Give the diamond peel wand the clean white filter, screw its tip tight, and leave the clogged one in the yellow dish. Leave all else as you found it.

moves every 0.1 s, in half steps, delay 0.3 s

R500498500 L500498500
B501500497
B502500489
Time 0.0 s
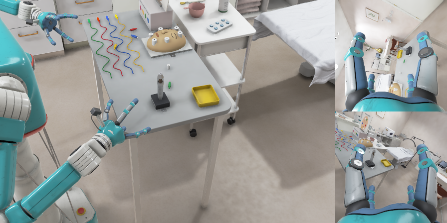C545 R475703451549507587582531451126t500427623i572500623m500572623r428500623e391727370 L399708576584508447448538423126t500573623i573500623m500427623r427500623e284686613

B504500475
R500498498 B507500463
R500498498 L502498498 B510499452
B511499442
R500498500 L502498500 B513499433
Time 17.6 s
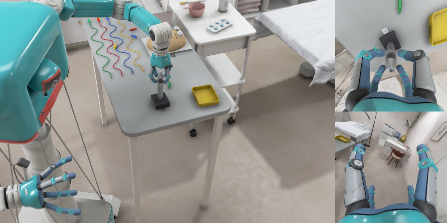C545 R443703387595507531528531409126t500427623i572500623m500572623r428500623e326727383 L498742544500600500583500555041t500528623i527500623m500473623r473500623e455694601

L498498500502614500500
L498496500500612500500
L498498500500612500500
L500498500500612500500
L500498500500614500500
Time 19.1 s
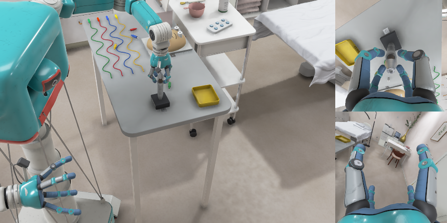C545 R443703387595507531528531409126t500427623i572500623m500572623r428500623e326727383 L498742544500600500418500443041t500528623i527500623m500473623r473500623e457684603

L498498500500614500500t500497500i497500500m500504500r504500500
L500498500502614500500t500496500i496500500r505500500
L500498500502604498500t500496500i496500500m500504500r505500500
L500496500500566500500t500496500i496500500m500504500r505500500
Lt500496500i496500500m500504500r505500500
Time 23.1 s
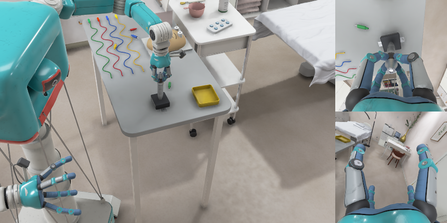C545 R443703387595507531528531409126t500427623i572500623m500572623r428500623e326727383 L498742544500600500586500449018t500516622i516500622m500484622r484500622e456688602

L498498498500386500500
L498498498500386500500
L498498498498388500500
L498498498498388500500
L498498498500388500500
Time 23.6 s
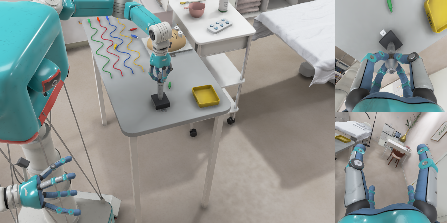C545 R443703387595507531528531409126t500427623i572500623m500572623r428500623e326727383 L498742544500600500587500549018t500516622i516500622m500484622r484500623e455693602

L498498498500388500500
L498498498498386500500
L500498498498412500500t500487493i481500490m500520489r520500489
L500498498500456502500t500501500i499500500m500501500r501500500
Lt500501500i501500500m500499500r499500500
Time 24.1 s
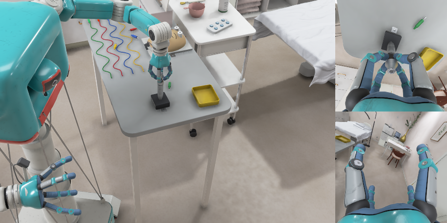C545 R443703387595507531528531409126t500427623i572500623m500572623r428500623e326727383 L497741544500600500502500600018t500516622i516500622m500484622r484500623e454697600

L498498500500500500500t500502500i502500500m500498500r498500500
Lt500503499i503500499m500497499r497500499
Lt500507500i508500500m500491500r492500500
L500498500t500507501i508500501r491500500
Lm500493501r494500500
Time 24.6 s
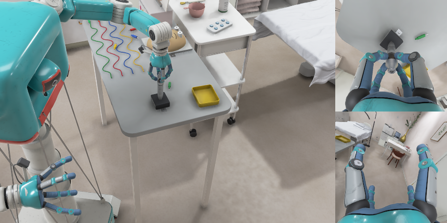C545 R443703387595507531528531409126t500427623i572500623m500572623r428500623e326727383 L497741544500600500472500596024t500519622i518500622m500482623r481500623e454699600

Li504500501
hold
hold
hold
L500498500500524500500
L498498500500568500500
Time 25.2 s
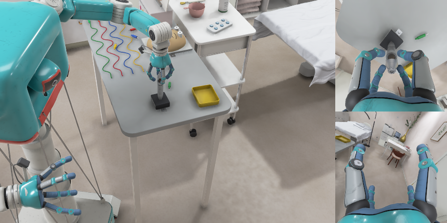C545 R443703387595507531528531409126t500427623i572500623m500572623r428500623e326727383 L497741543500600500473500596040t500527623i527500623m500473623r473500623e454699600

L498498502500600500500
L500496500500612500500
L500498500502612500500
L500498500502612498500
L498498500500612500500
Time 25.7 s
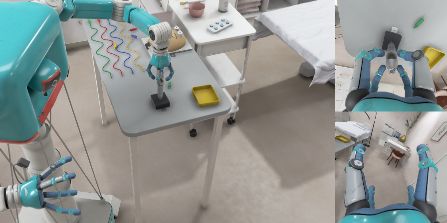C545 R443703387595507531528531409126t500427623i572500623m500572623r428500623e326727383 L497741544500600500526500597040t500527623i527500623m500473623r473500623e454696601

L498498502500612500500
L500498502500612500500
L498496500502614500500
L498496498502612500500
L500498500500612500500
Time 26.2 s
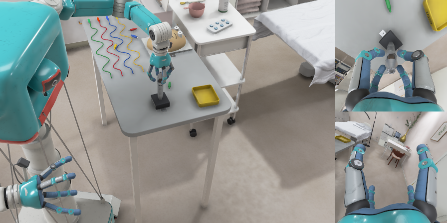C545 R443703387595507531528531409126t500427623i572500623m500572623r428500623e326727383 L498741544500600500596500527040t500527623i527500623m500473623r473500623e455692602

L500498502500612500500
L498498502500612500500
L498498500500612500500
L500498498500612500500
L500498500500612498500
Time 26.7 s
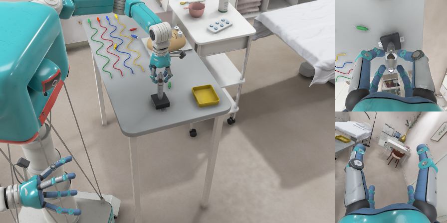C545 R443703387595507531528531409126t500427623i572500623m500572623r428500623e326727383 L498741544500600500572500430040t500527623i527500623m500473623r473500623e456688602

L500496500500612498500
L498496500502614500500
L498498500502612500500
L498498500500612500500
L500498500500612500500
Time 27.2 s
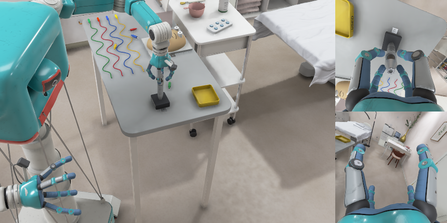C545 R443703387595507531528531409126t500427623i572500623m500572623r428500623e326727383 L498741544500600500475500403040t500527623i527500623m500473623r473500623e456685603

L500496500502612500500
L498498500502612500500
L498498500500614500500
L500498500500614500500
L500498500502612500500t500495500i495500500m500505500r505500500
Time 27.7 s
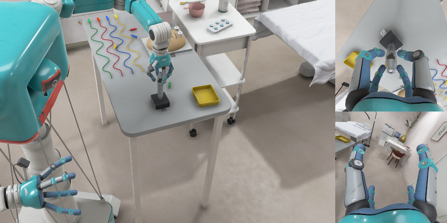C545 R443703387595507531528531409126t500427623i572500623m500572623r428500623e326727383 L498741544500600500404500472040t500527623i527500623m500473623r473500623e457683603

L500498500502612500500
L498496500500588500500t500495500i495500500m500505500
L498498502500544500500t500495500i495500500m500505500r505500500
Lt500495500i495500500m500505500r505500500
L500498500t500495500i495500500m500505500r505500500
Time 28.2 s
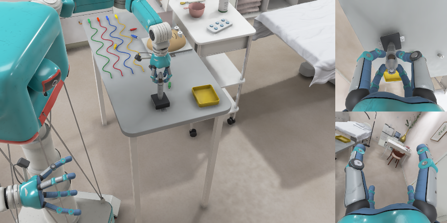C545 R443703386595507531528531409126t500427623i572500623m500572623r428500623e326727383 L498741544500600500426500568032t500522623i523500623m500477623r476500623e457681603

Lt500495500i494500500m500505500r505500500
Lt500500499i494500500m500501500r505500500
Lt500494497i492500496m500508496r507500497
Lt500483491i478500487m500523487r522500487
Lt500475485i467500475m500534476r533500476
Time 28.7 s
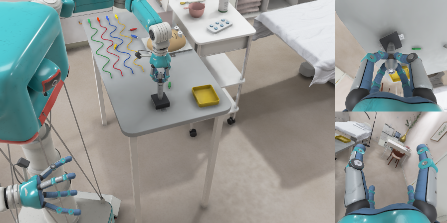C545 R443703387595507531528531409126t500427623i572500623m500572623r428500623e326727383 L497741544500600500434500575023t500518624i517500624m500481624r481500624e457680603

L500496500500476500500t500473482i465500471m500536472r535500472
L500494500500430500500i465500472
L498494500498398500500i466500473m500535473r534500473
L498492500498390498500
L500490498500388500500
L500490498500388500500
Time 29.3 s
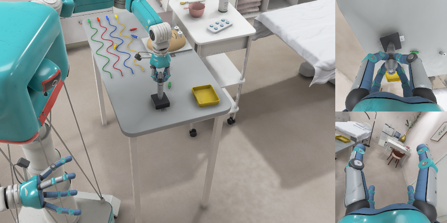C545 R443703387595507531528531409126t500427623i572500623m500572623r428500623e326727383 L498742544500600500418499558018t500515623i515500623m500484623r483500622e457681603

L498490500498386500500
L498490500498388498500
L498490500500388500500
L498490500500388500500
L498490500500386500500
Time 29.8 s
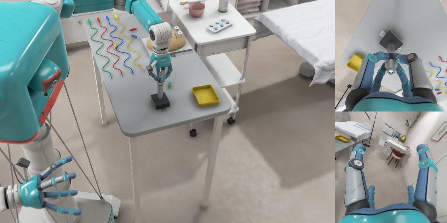C545 R443703387595507531528531409126t500427623i572500623m500572623r428500623e326727383 L498741544500600500409500459018t500515623i515500623m500484623r484500622e457683603

L498490500498388500500
L498490500498388498500
L498490500500388498500
L498490500500386500500
L498490500498388500500
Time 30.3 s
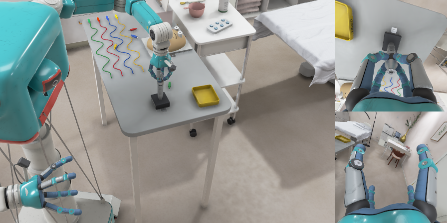C545 R443703387595507531528531409126t500427623i572500623m500572623r428500623e326727383 L498741544499600500489500401018t500515623i515500623m500484623r483500622e456685603

L498490500498388500500
L498490500500388500500
L498490500500386500500
L498490500500388500500e498516496
L498490500498388500500
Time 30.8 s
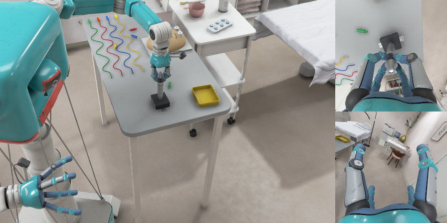C545 R443703387595507531528531409126t500427623i572500623m500572623r428500623e326727383 L498741544500600500580500440018t500515623i515500623m500484623r483500622e456688603

L496496500500386500500
L496500500500386500500
L498500500498386502500
L498498500498388500500
L498498500500388500500
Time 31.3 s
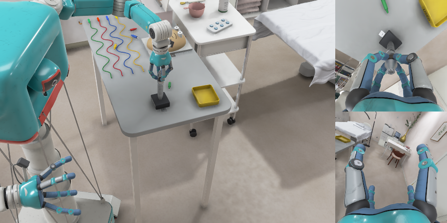C545 R443703387595507531528531409126t500427623i572500623m500572623r428500623e326727383 L498740544500600500592500539018t500515623i515500623m500483623r484500622e455691602

L498498500500388500500
L498498500498386500500
L498498500498412500500
L498498500500456502500
Lr533500475
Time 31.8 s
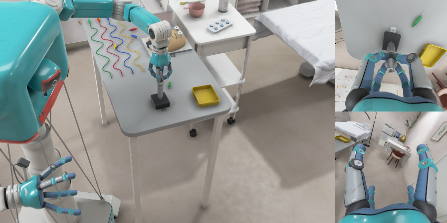C545 R443703386595507531528531409126t500427623i572500623m500572623r428500623e326727383 L497740544500600500512500599018t500515623i516500623m500484623r484500622e455695601

L500498498500500500500
hold
L498494500
L498488500
L500486500
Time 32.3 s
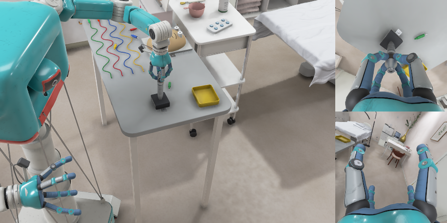C545 R443703387595507531528531409126t500427623i572500623m500572623r428500623e326727383 L497740544500600500472500596018t500515623i516500623m500484623r484500622e454697600

hold
hold
hold
L498478500
L498458502
L496448506
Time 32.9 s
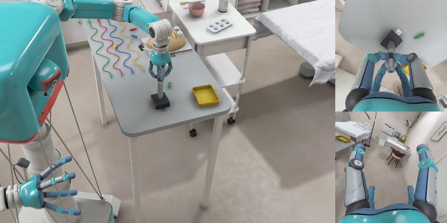C545 R443703387595507531528531409126t500427623i572500623m500572623r428500623e326727383 L497739544500600500472500596018t500515623i516500623m500484623r484500622e455696600

L492450516e500464518
L480464542500502500500e482460542
L468482568e460470562
L458502586500502500500
L456518590500504500500
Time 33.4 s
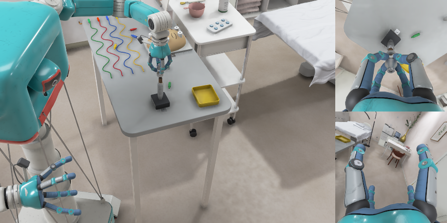C545 R443703386595507531528531409126t500427623i572500623m500572623r428500623e326727383 L497729545500600500472500596018t500515623i516500623m500484623r484500622e455691602

L460542582
L468564566500502502500
L480584544500502502500e456532524
L490596522500504500500
L496600510
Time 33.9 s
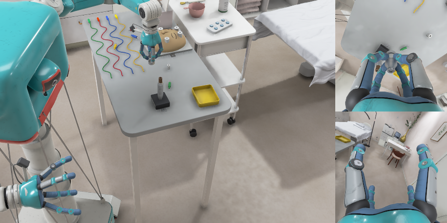C545 R443703387595507531528531409126t500427623i572500623m500572623r428500623e326727383 L487732566500600500475500597018t500515623i516500623m500484623r484500622e440686620

L498594506500502500500
L496578504500502500500
L496558504
L498538502i465500472
L500526500
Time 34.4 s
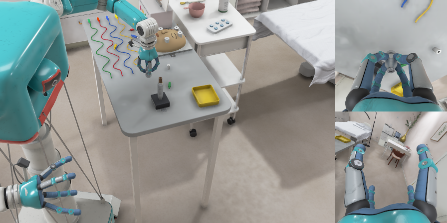C545 R443703387595507531528531409126t500427623i572500623m500572623r428500623e326727383 L484757573499600500477500597018t500515623i516500623m500484623r484500622e432696622

L500518500
L500516500
L500510500
L498504500
L498504500
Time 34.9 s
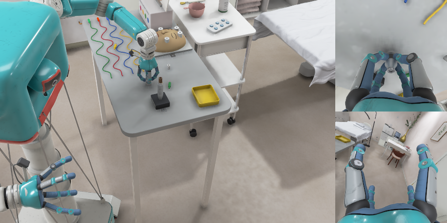C545 R443703387595507531528531409126t500427623i572500623m500572623r428500623e326727383 L483769574500600500478500598018t500515623i515500623m500484623r484500622e431702621

hold
Lt500480488i472500481m500529481r526500484
L498500500t500493497i489500495m500511495r510500496
L498498500t500501500i501500500m500499500r499500500
Lt500502500i502500500m500498500r498500500
Lt500503500i502500500m500497500r498500500
Lt500503500i503500500m500497500r497500500
Lt500511500i512500500m500489500r488500500
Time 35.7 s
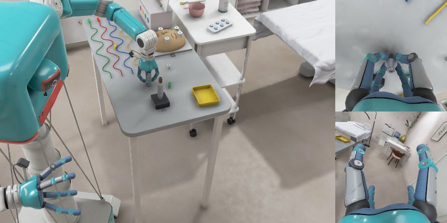C545 R443703386595507531528531409126t500427623i572500623m500572623r428500623e326727383 L483769573500600500478500598021t500517623i517500623m500482623r482500623e431702621

Li511500500
L500496500m500493500r493500501
L500492500
L500474500
L500452500500502500500
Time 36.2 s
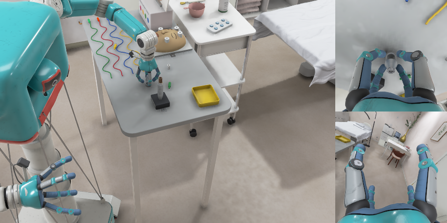C545 R443703387595507531528531409126t500427623i572500623m500572623r428500623e326727383 L483770573500600500478500598040t500527623i526500623m500473623r473500623e431702621

L502428496500506500500
L504408494500512500500
L504398486500518500500
L508398478500524500500
L518408460500528500500
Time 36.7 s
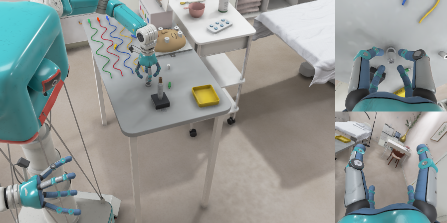C545 R443703387595507531528531409126t500427623i572500623m500572623r428500623e326727383 L483760573500600500480500598045t500529623i530500623m500471623r471500623e432698622

L528424442500530500500
L536452422500530500500
L540478412500526500500
L540496416500524500500
L534506430500520500500t500496500i496500500m500504500r505500500
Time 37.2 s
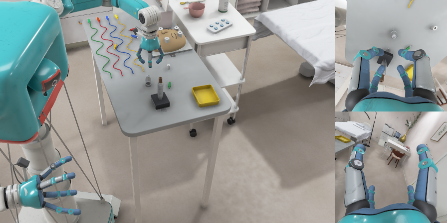C545 R443703387595507531528531409126t500427623i572500623m500572623r428500623e326727383 L488736564500600500502500600045t500529623i530500623m500471623r471500623e441689618

L520522454500512498500t500495500i495500500m500505500r506500500
L510534476500504498500t500495500i495500500m500505500r506500500
L502540490t500499500i498500500m500502500r503500499
L500536498500500500500t500493498i490500497m500510497r511500496
L500520500t500499500i498500500m500502500r501500500
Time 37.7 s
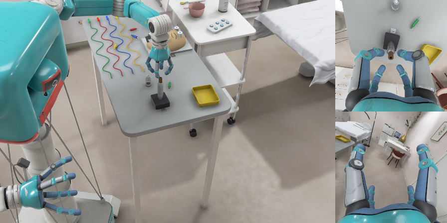C545 R443703386595507531528531409126t500427623i572500623m500572623r428500623e326727383 L497736545500600500522500598040t500526623i527500623m500473623r474500624e455692602

Lt500494498i491500497m500508497r508500497
L498498502t500502501i502500501m500498501r496500501
Lt500498501i499500501m500501501r501500501
Lt500498501i499500502m500501502r501500502
Lt500496500i497500501m500503501
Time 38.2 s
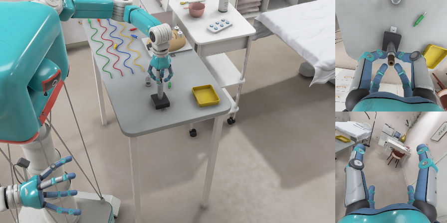C545 R443703387595507531528531409126t500427623i572500623m500572623r428500623e326727383 L498743544500600500522500597027t500521622i520500622m500480622r481500622e454696601

Lt500495500i495500500m500504500r504500500
Lt500495500i494500500m500505500r505500500
Lt500495500i494500500m500505500r505500500
Lt500495500i494500500m500505500r505500500
Lt500499500i494500500m500506500r505500500
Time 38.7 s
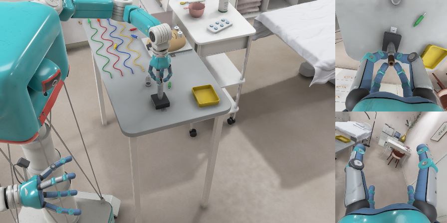C545 R443703387595507531528531409126t500427623i572500623m500572623r428500623e326727383 L498743544500600500522500597021t500517623i517500623m500483623r483500623e454696601

Lt500501500i499500500m500506500r500500499
Lt500491495i487500492m500512493r513500493
Lt500482490i476500484m500522485r524500485
Lt500477485i469500476m500529476r531500477
L500498500m500528478
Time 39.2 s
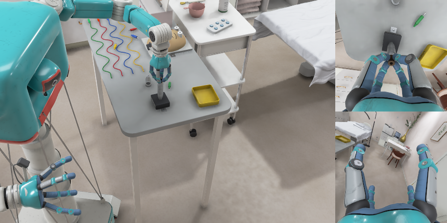C545 R443703386595507531528531409126t500427623i572500623m500572623r428500623e326727383 L497743544500600500522500597012t500514624i512500624m500488625r487500624e454696601

hold
Li471500478
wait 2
L500486500
L500474500
L500464500
L500460500
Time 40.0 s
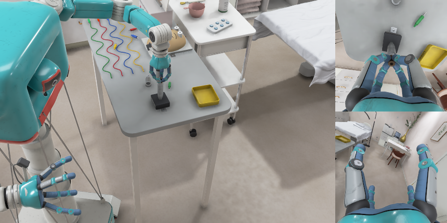C545 R443703387595507531528531409126t500427623i572500623m500572623r428500623e326727383 L497743544500600500522500597008t500511623i510500623m500490623r488500623e454696601

L508462500500504496500
L520468504502510494500
L544478508504518488500
L562494512504522484500
L576510514506526482500
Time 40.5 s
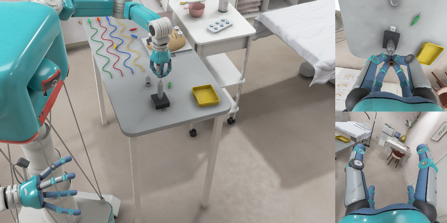C545 R443703386595507531528531409126t500427623i572500623m500572623r428500623e326727383 L498736544501600500523500597008t500511623i510500623m500490623r489500623e455692601

L586524514506528480500i471501478r530501478
L588534514506530480500i471501478m499527479r530501478
L586538516504530478500i471501478m499527479r529501478
L580546514504530478500i471502478m499527479r529502478
L572554514506528480500i471502478r529502478
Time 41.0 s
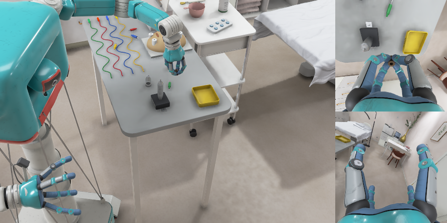C545 R443703387595507531528531409126t500427623i572500623m500572623r428500623e326727383 L516736547515599502543491590008t500511623i510500623m500490623r489500623e458690597

L562560512506526480500i471502478m499528479r529502478
L552558510504524482500i471502478m499528479r529502478
L536548508502518486500i471502478m499527479r529502478
L524532504502512490500i471502478m499527479r529502478
L512516502502506494500i471502478m499527479r529502478
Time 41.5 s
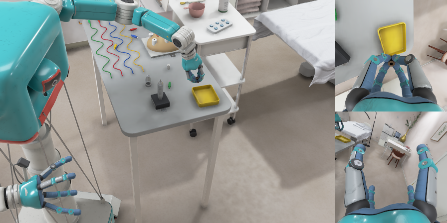C545 R443703386595507531528531409126t500427623i572500623m500572623r428500623e326727383 L537750551533594501562478575008t500511623i510500623m500490623r489500623e460694591

Li471502478m499528479r529502478
Li471502478m499528479r529502478
Li471502478m499527479r529502478
L500500502498500500500i471502478m499527479r529502478
L506508502496496500500i471502478m499527479r529502478
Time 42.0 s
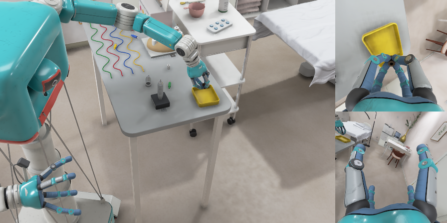C545 R443703387595507531528531409126t500427623i572500623m500572623r428500623e326727383 L544758552540591499568471568008t500511623i510500623m500490623r489500623e460698588

L512518502494490500500i471502478m499528479r529502478
L518528504492484500500i471502478m499527479r529502478
L522536504492482500500i471502478m499527479r529502478
L516538504496488500500i471502478m499527479r529502478
L506536500i471503478m499527479r529503478
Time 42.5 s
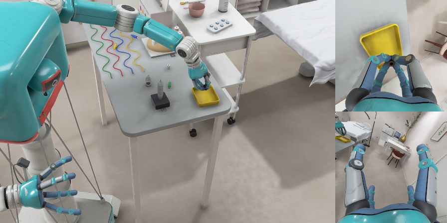C545 R443703387595507531528531409126t500427623i572500623m500572623r428500623e326727383 L546761553540591498564474572008t500511623i510500623m500490623r489500623e461699587

L500528500i471503478m499527479r529503478
L498520500i471503478m499527479r529503478
Li471503478m499527479r529503478
Li471503478m499527479r529503478
L500498500i471503478m499527479r529503478
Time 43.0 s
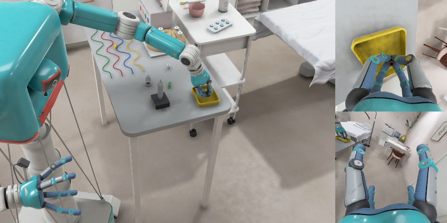C545 R443703387595507531528531409126t500427623i572500623m500572623r428500623e326727383 L548771553540591498559476577008t500511623i510500623m500490622r489500623e462703580

Li471503478m499527479r529503478
Li471503478m499527479r529503478
Li471503478m499527479r529503478
Li471503478m499527479r530503478
Li471503478m499527479r530503477
L498496500i471503478m499527479r530503477
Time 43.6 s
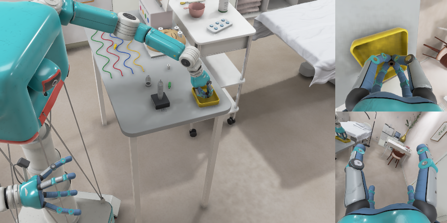C545 R443703387595507531528531409126t500427623i572500623m500572623r428500623e326727383 L548772553541591498559476577008t500511623i510500623m500490622r489500623e461704579

Li471503478m499527479r530503477
L500496500i471503478m499527479r530503477
Li471503478m499527479r530503477
Li471503478m499527479r530503477
Lt500489494i484502491m499515491r517502491
L498496500t500501500i499500500m500501500r501500500
Lt500502500i501500500m500499500r499500500
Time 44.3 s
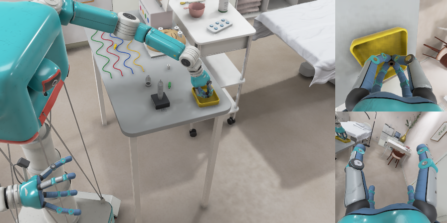C545 R443703387595507531528531409126t500427623i572500623m500572623r428500623e326727383 L549771553540591498559476577008t500511623i510500623m500490622r489500623e462704579

Lt500502500i502500500m500498500r498500500
Lt500503499i503500499m500497499r497500499
Lt500507499i509500499m500492499r492500499
Lt500510500i512500500m500488500r489500500
Li510500500
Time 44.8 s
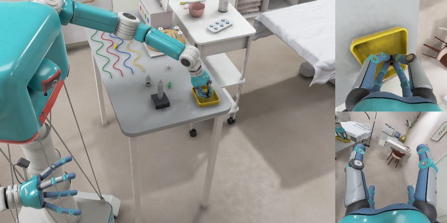C545 R443703387595507531528531409126t500427623i572500623m500572623r428500623e326727383 L548771553541591498559476577014t500514623i513500624m500487623r486500624e462704579

hold
hold
L500496500t500501500
L500494500
hold
